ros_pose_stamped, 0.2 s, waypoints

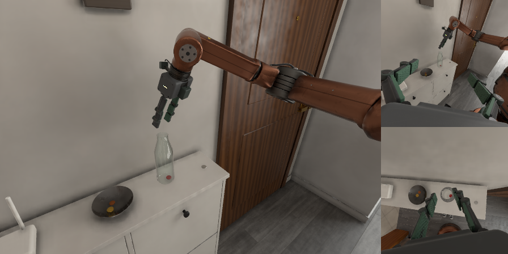R 617 -513 292, 39 -18 -90, -42 -91 0, 49. L 590 71 438, -2 -96 -26, -98 7 -17, 138. Camera 413 71 574, 15 -88 -46, -98 -17 0
right_pose: {position: {x: 0.6165, y: -0.5129, z: 0.2920}, orientation: {x: 0.953, y: -0.210, z: 0.214, w: 0.046}}
right_gripper: {position: 0.0495}
left_pose: {position: {x: 0.5900, y: 0.0705, z: 0.4377}, orientation: {x: 0.503, y: -0.615, z: 0.462, w: 0.394}}
left_gripper: {position: 0.1380}

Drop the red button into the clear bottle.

right_pose: {position: {x: 0.5941, y: -0.4978, z: 0.3306}, orientation: {x: 0.953, y: -0.211, z: 0.213, w: 0.046}}
left_pose: {position: {x: 0.5898, y: 0.0708, z: 0.4378}, orientation: {x: 0.503, y: -0.615, z: 0.462, w: 0.394}}
